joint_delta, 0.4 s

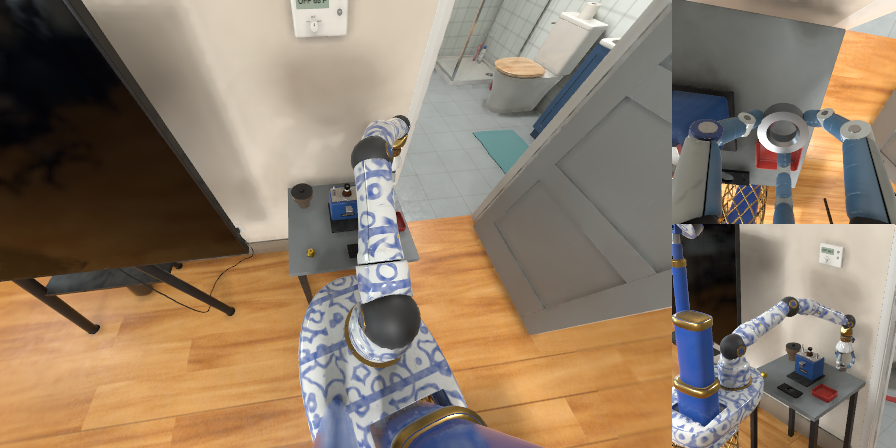R joints 12 67 -40 58 40 68 76, 585 -308 780, -1 1 -100, -57 -83 0, 52, tips 0 -34 146, 28 17 146, -30 17 147. Torso joints 465. Base. Camera 7 127 1477, 52 -19 -83, -34 -94 0

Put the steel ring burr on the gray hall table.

R537601502428541465651485t500519494i477488490m523485489 B500500500
